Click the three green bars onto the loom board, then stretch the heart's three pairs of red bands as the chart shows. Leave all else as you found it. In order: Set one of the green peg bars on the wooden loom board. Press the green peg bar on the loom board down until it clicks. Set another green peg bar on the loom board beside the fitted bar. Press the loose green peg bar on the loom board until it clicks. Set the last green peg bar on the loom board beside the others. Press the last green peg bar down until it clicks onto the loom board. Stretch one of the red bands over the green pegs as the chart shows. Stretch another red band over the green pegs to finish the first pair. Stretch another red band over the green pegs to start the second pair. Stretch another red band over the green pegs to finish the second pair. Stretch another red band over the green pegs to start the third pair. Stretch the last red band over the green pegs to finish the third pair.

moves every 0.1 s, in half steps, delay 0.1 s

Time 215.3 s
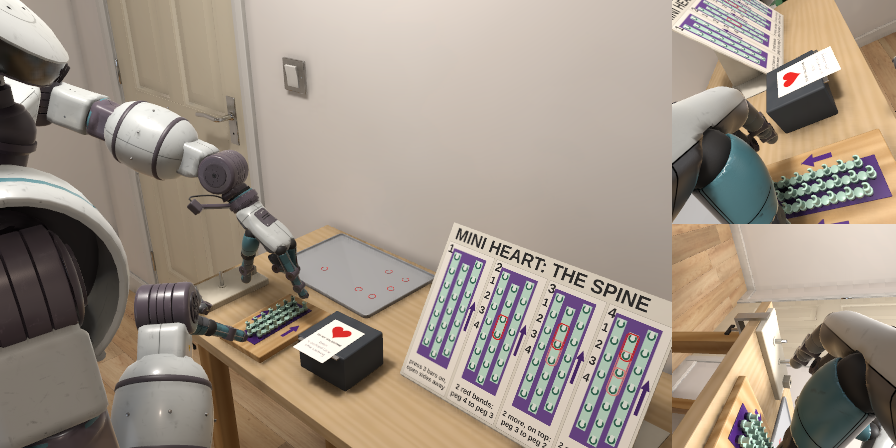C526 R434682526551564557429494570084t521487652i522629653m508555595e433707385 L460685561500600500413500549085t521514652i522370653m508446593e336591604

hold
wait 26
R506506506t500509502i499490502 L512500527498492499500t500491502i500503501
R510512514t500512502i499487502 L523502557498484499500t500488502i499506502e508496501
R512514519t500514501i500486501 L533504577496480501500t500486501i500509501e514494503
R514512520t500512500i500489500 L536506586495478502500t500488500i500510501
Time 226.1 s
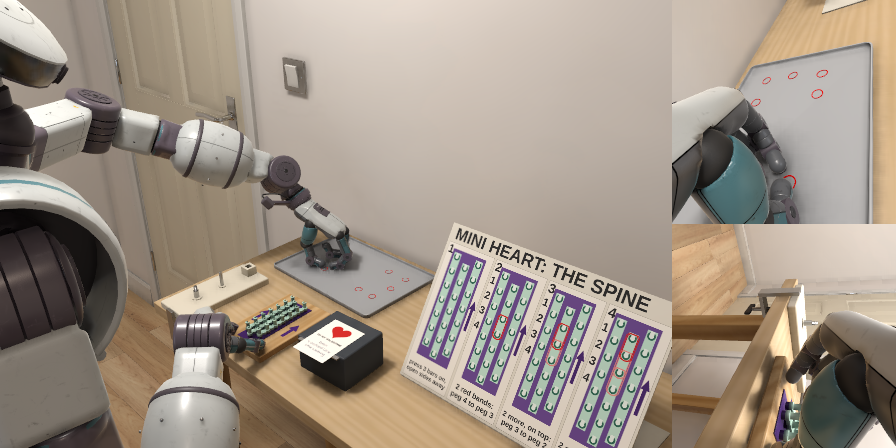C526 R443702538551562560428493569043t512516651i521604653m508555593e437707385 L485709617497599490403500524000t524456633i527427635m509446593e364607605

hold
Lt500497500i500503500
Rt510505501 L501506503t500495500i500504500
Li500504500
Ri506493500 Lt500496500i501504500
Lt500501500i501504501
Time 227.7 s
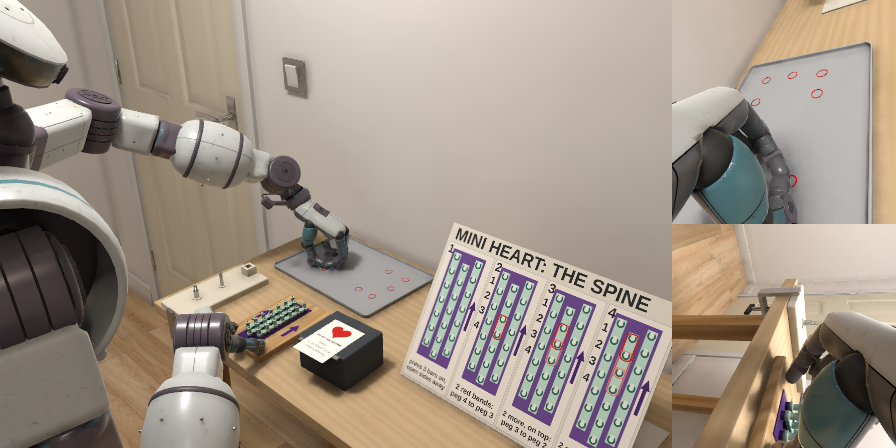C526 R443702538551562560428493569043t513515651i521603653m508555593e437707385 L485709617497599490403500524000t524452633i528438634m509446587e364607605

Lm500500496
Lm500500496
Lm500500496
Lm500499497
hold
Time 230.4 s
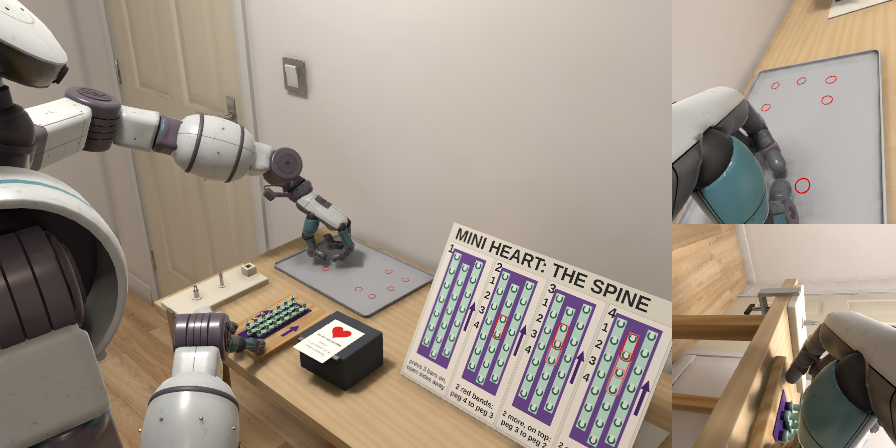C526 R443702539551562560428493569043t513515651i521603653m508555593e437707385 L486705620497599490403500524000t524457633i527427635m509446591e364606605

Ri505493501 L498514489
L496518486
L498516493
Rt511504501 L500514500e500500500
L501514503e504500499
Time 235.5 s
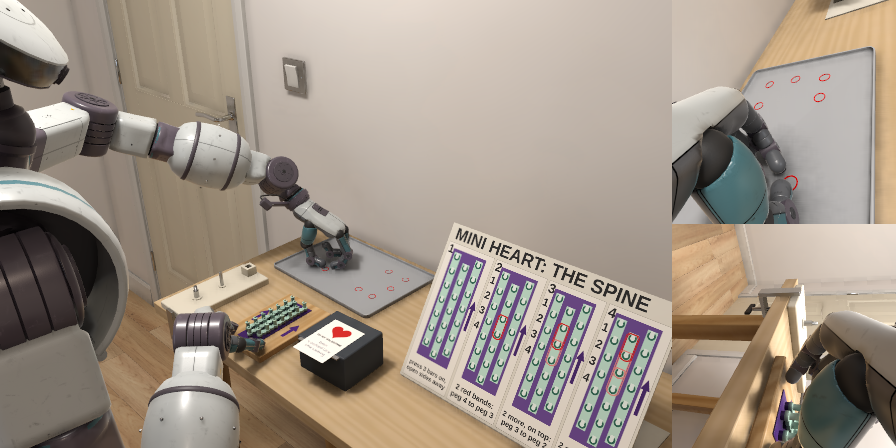C526 R443702539551562560428493569043t513515651i521603653m508555593e437707385 L485709617501599489403504524000t524457633i527427635m509446593e362609605

hold
L501506503
L501508503
Rt512503501
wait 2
Ri505493501
hold
Lt501500501
hold
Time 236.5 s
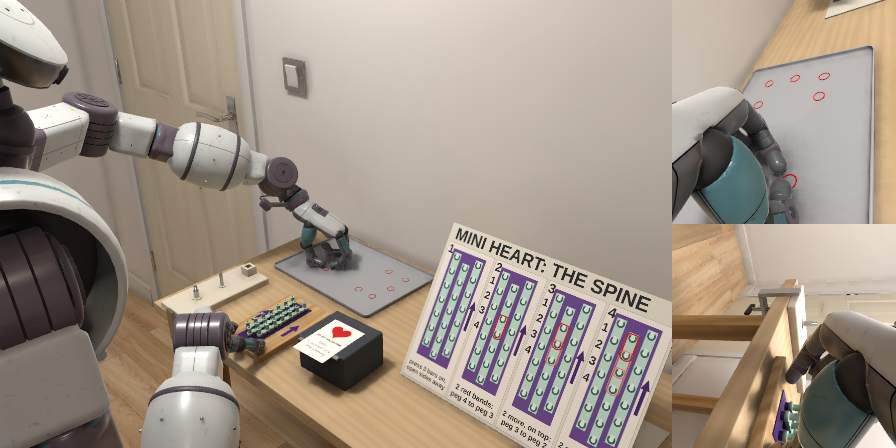C526 R443702539551562560428493569043t513515651i521603653m508555593e437707385 L485709617501599489403504524000t524456633i527427636m509446593e362609605

hold
Ri505494500 L501508503t500498501i500504500
Lt500496500i501505500
Li501505500
L504506501t500496500i501505499
Li501505499
Lt500501500i500505499
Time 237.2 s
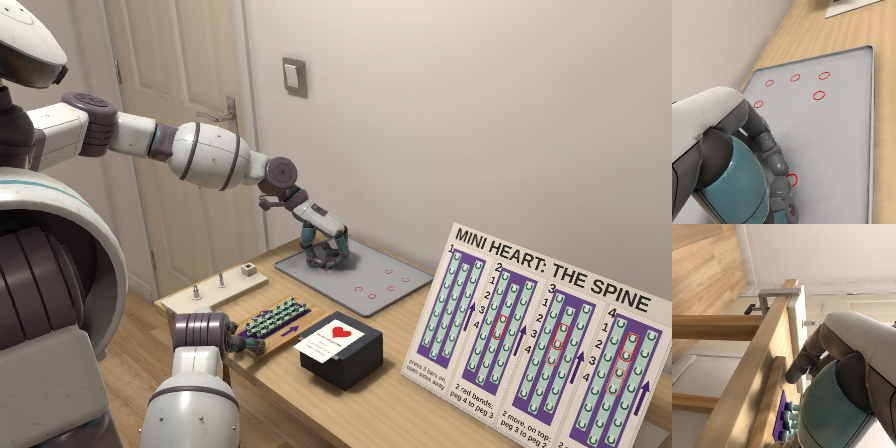C526 R443702539551562560428493569043t513515652i521603653m508555593e437707385 L485709617501599489403504524000t524454633i528433636m509446593e362609605

Rt511503500 Lt500500499i500501500
Lt501493497i501505497m500500498
Lt502485493i502510493m500501496
Lt503481490i503515490
Lt502482491m500500496
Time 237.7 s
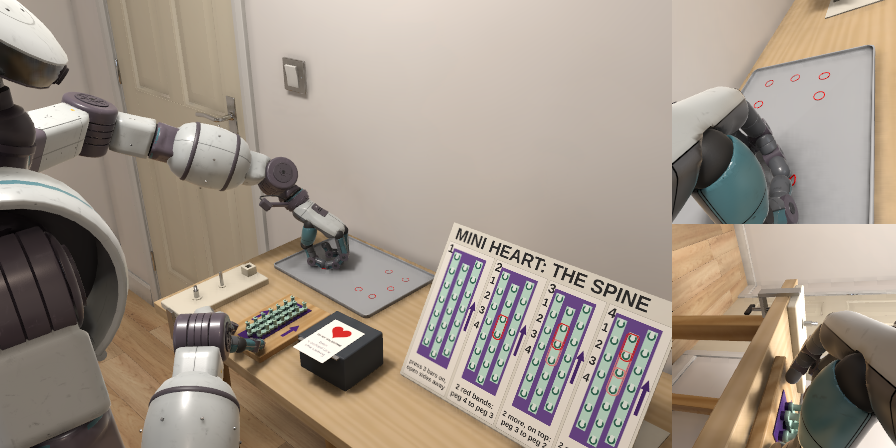C526 R443702539551562560428493569044t513515651i521603653m508555593e437707385 L485709617501599489403504524000t525452633i529438634m509446591e362609605

Rt511504501 Lm500500496
Ri505494501 Lm500500496
Lt503482491m500500496
Rt512504501 Lm500500496
L501500503t502486493i502511493m500500496
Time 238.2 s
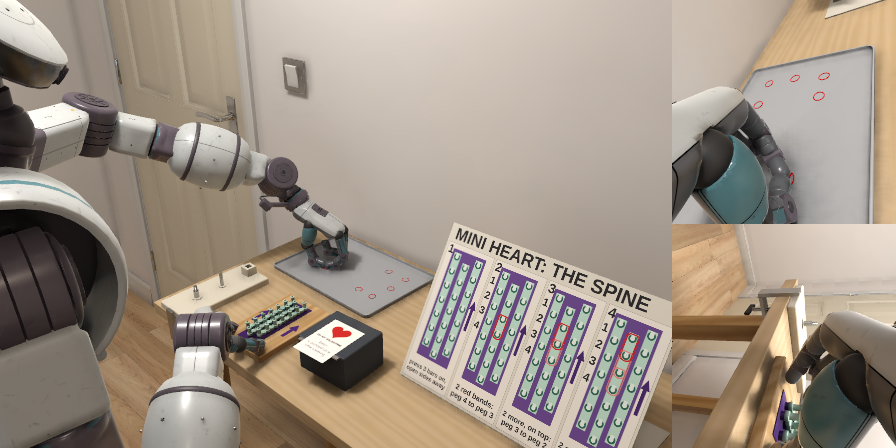C526 R443702539551562560428493569043t513515651i521603653m508555593e438707385 L485709617501599489403504524000t524451633i528438634m509447585e362609605

L501492503t502489495i502508495m500500496
Rt512504501 L503482503t501492496i501507496m500499497
L501474503t501494498i501504498
L501478503t500497499i500502499m500498499
Lm500499502
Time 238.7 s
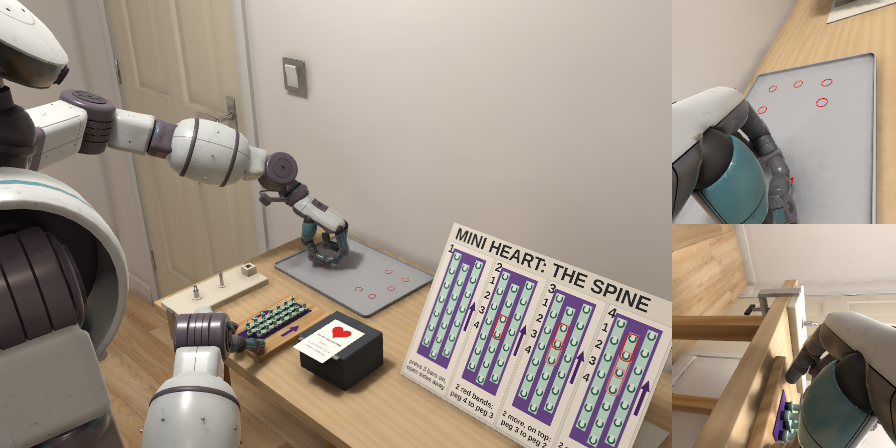C526 R443702539551562560428493569043t513515651i521603653m508555593e438707385 L485705617501599489403504524000t524451633i528437635m509446579e361607605

Li500502499m500500504
L501504503t501498499m500501504
Lm500500503
Lm500500502
Ri505494500
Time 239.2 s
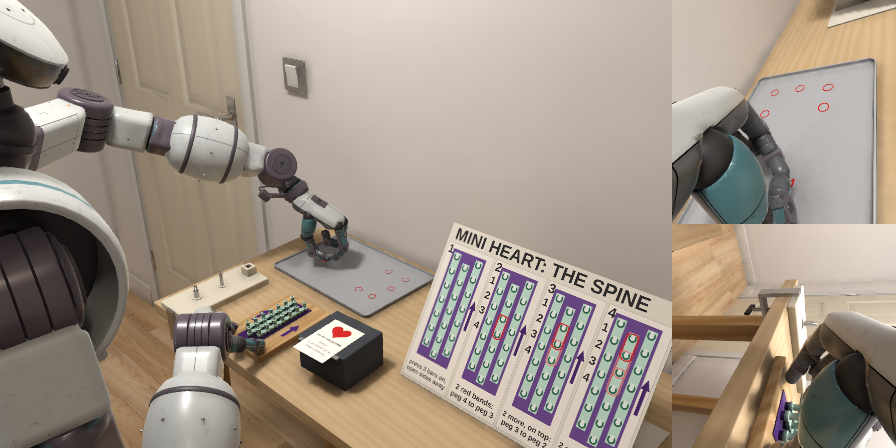C526 R443702539551562560428493569043t513515651i521603653m508555593e438707385 L485703617501599489403504524000t524452633i528437635m509445583e360607605

L500510500501502504500m500500501
L498514499502502507500
L501516498
L504516499499500502500i500502499m500500501
L504512501499500502500t501500500i500498500m500500502
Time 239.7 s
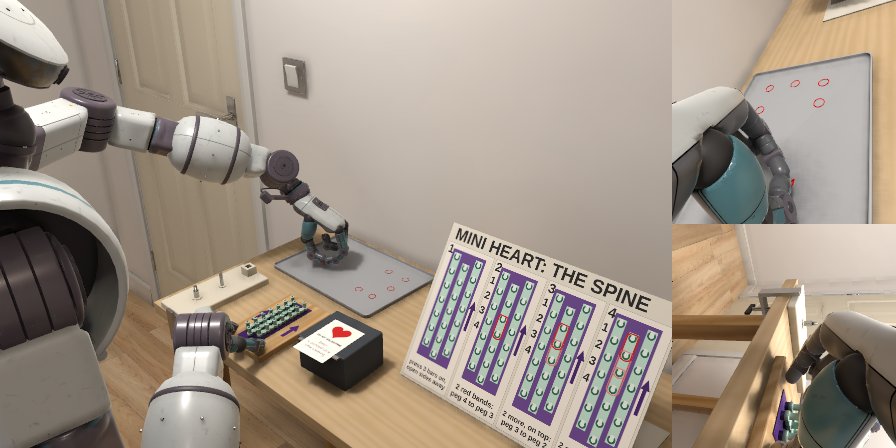C526 R443702539551562560428493569043t513515651i521603653m508555593e437707385 L485706617498599490403500524000t524452633i528437635m509445585e362607605

Lt501505500i499492501m500501506
Lt500508500i498488500m499500506
Ri505494501 Lt500508500i498489500m499500506
L501504503i499494500
Rt512505502 Lt500502500
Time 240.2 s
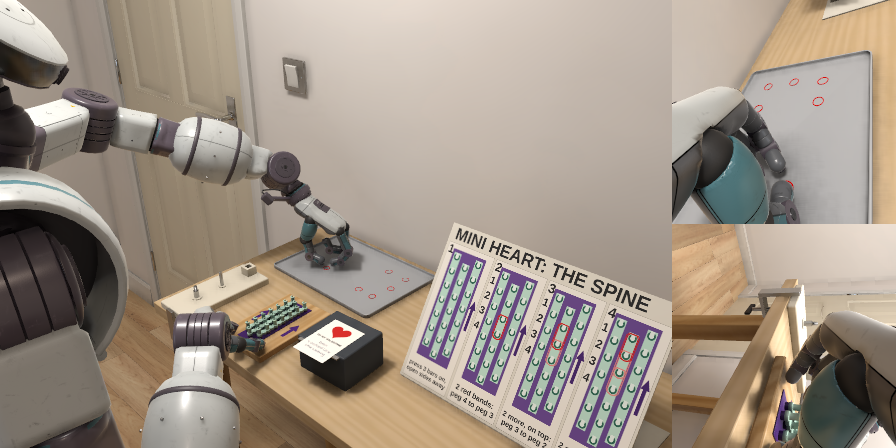C526 R443702539551562560428493569043t513515651i521603653m508555593e437707385 L485706617497599490403500524004t524459633i526424635m508446592e363607605

hold
hold
Rt512504501
hold
Rt512503500 L501498503
L501494503
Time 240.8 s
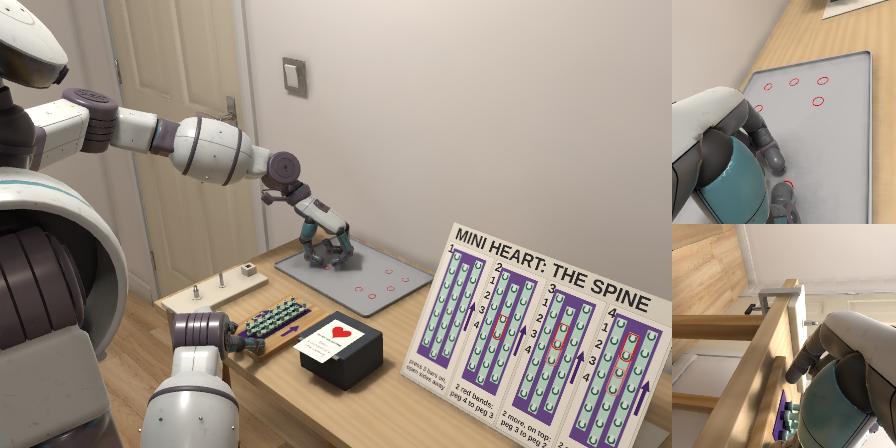C526 R443702538552562559428493569043t513516652i521603653m508555593e437707385 L485706617497599490403500524005t524460633i526424635m508446593e363607605

hold
hold
hold
L506504515t500496500i500503500
Rt511503500 L507502523t500497499i500502499m500500499e513500500
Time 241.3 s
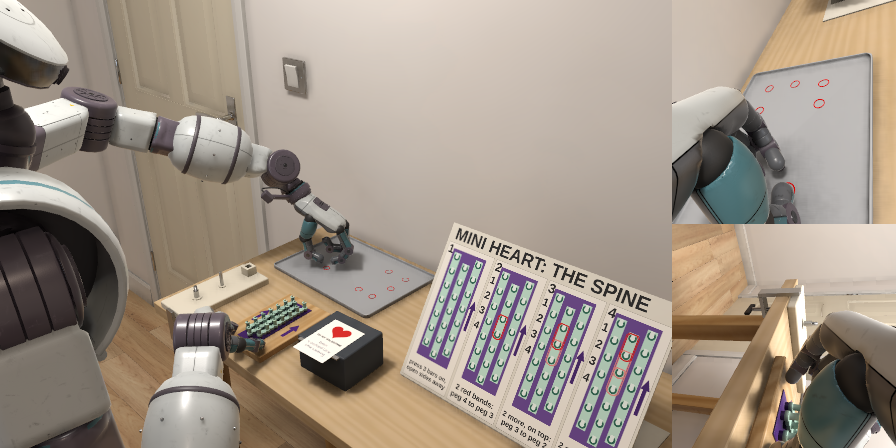C526 R443702538551562560428493569043t513515651i521603653m508555593e437707385 L485705617497599490403500524005t524460633i526424635m508446593e362606605

Ri505494500 L505502516t500498500i500501500m501500500e508498501
Rt511503501 L504502508e504498499
Lt500499500i500502500m500500498
Lt500499500i500501500m499500500
hold
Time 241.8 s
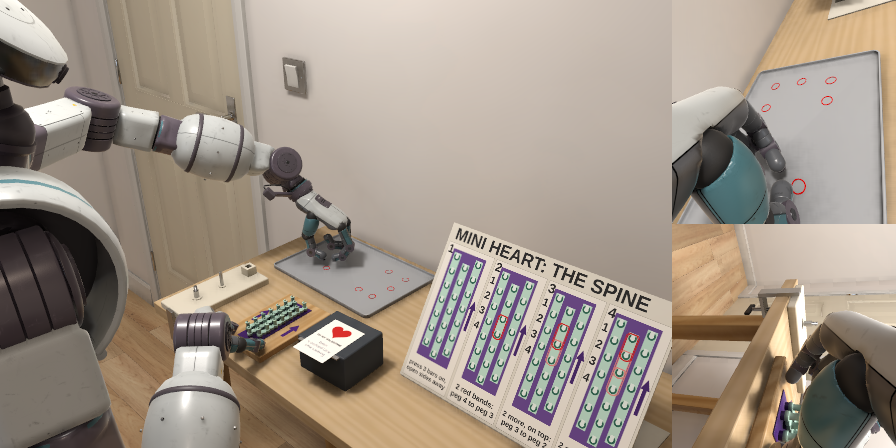C526 R443702539551562560428493569043t513515651i521603653m508555593e437707385 L486704620497599490403500524001t524458633i527425635m509446592e364606605

Lt500498499i500502499m500500498
L501506503t500500499i500501500m500500501
Ri505494501 L501512496499500497500t500499499i500502499m500500499
L501518490498500495500t500500501i500500501m500500502
L501518492
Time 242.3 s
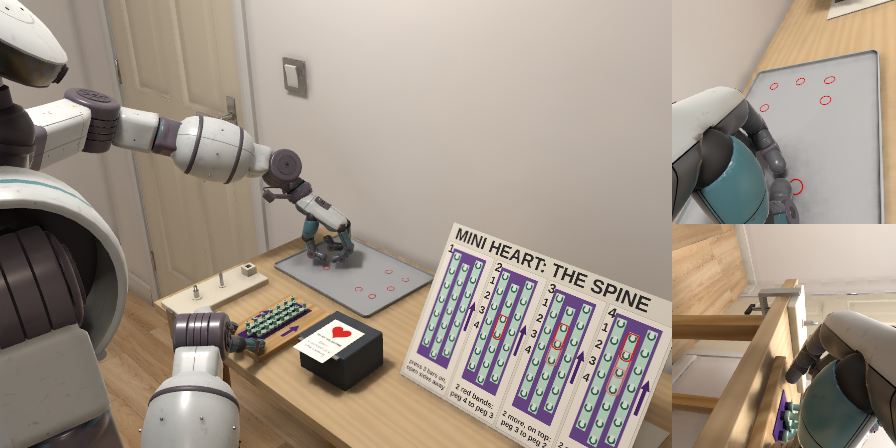C526 R443702539551562560428493569043t513515651i521603653m508555593e437707385 L486706618499599489403501524000t524456632i527428635m508446592e364607605

L501514498
L501514503
L501516503
hold
hold
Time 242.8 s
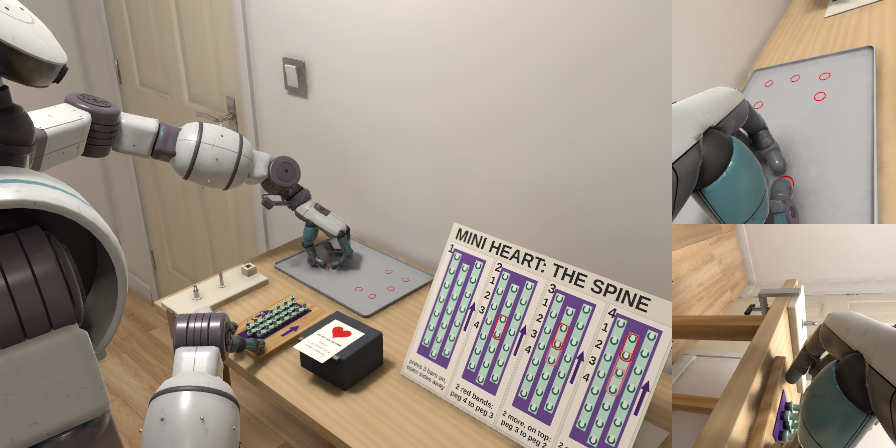C526 R443702539551562560428493569043t513515651i521603653m508555593e437707385 L486709618500599489403502524000t524456633i527427636m508446593e363609605

hold
Rt510504501 Li500501500
Lt500497500i500504500
Lt500495500i501505500
Li501505500
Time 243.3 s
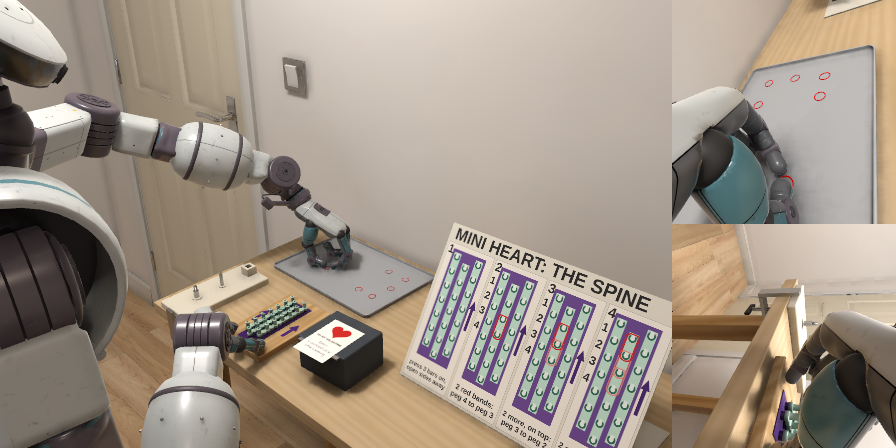C526 R443702538551562560428493569043t513515651i521603653m508555593e437707385 L486709618500599489403502524000t524456633i527429636m508446593e363609605

Lt500501500i501505500
Rt510503500 Li500505499
Li500505499
Lt501495498i501503498m500500499
Lt502487495i502508495m500500496
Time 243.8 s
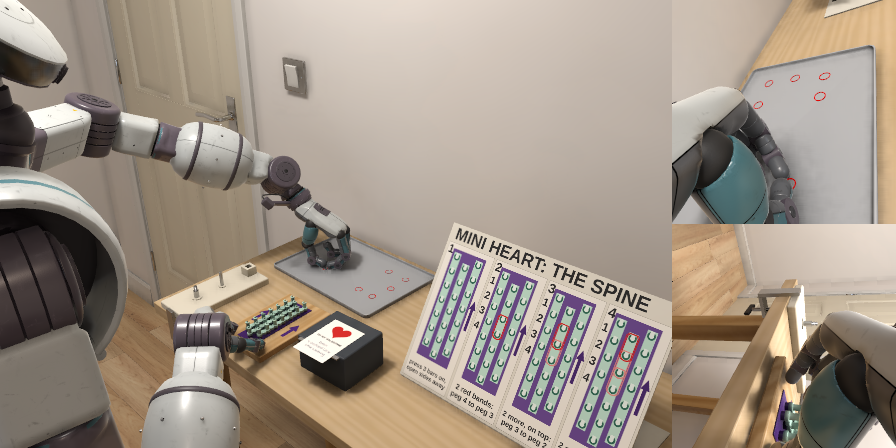C526 R443702539551562560428493569043t513515651i521603653m508555593e437707385 L486709617500599489403502524000t524456633i528437635m508446593e363609605

Lt503481491i503513491
Rt510504501 Lt502482491i502514491m500500496
L501500503t502485493i502512493m500500496
L503492503t501489495i501509495m500500496
L503484503t501491496i501507496m500500496
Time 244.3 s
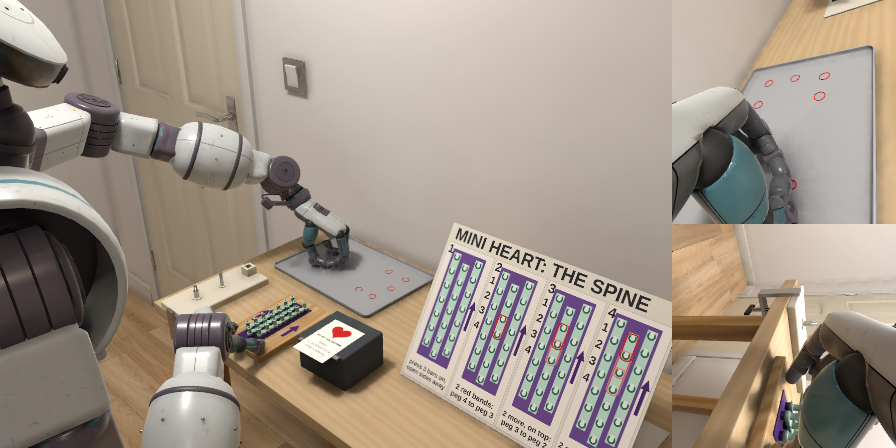C526 R443702539551562560428493569043t513515651i521603653m508555593e438707385 L486709618500599489403502524000t524452633i528438634m508446587e363609605

L501476503t500493497i500505497m500500496
Ri506494500 L499478502t500494497m500500496
L501488503t501495498i501504498m500500496
Rt511504501 Lt501496498m500499497
Li501503498
